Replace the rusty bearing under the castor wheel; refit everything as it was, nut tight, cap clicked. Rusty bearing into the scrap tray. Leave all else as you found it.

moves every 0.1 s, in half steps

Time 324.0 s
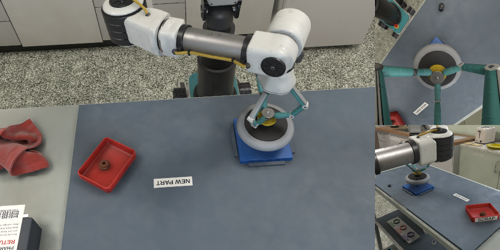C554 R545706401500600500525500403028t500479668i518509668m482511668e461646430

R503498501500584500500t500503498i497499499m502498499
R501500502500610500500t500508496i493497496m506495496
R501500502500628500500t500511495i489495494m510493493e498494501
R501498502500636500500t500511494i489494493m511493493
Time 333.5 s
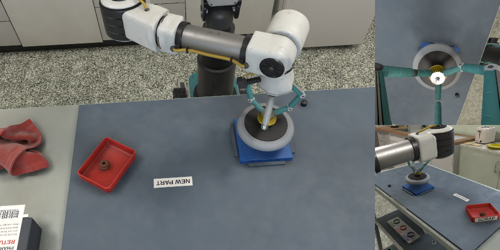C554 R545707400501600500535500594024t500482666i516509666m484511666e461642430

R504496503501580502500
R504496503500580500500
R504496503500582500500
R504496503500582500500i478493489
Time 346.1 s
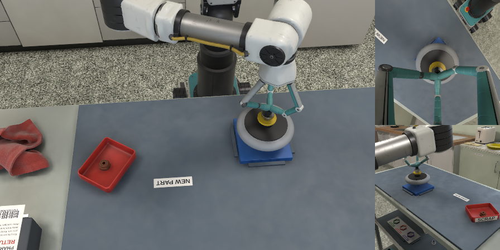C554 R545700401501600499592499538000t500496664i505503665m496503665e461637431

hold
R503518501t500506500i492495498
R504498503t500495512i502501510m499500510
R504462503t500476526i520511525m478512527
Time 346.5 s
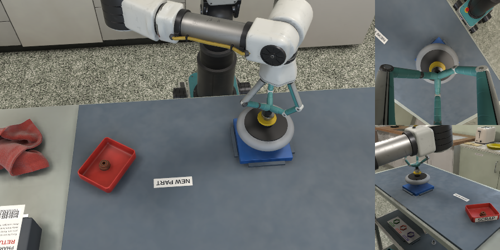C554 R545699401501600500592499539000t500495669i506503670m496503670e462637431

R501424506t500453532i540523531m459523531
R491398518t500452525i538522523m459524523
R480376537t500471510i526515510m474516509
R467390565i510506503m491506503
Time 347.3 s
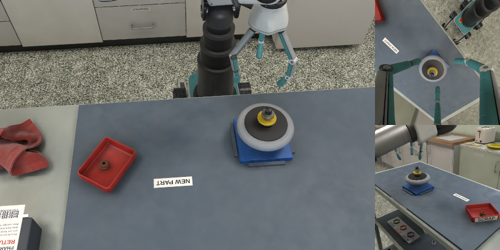C554 R537675415501600499592500539100t500443700i549528699m451529699e453621436

hold
R501498506
hold
hold
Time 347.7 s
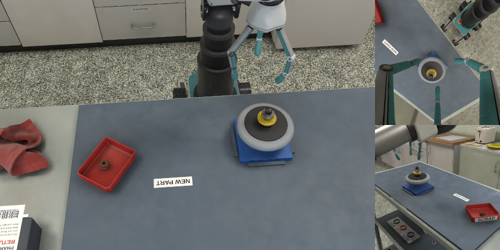C554 R536675416500600500592500539100t500443700i549528699m451529699e452620437

hold
hold
hold
R501498502
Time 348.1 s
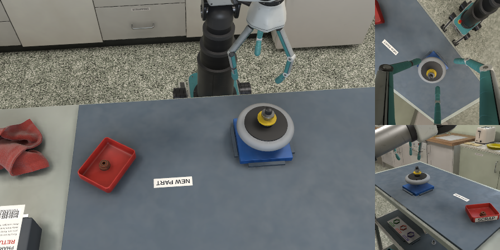C554 R536675416500600500592500539100t500443700i549528699m451529699e452620437

hold
hold
hold
hold
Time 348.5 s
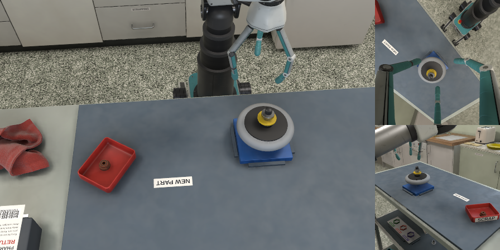C554 R536675416500600500592500539100t500443700i549528699m451529699e452620437

done
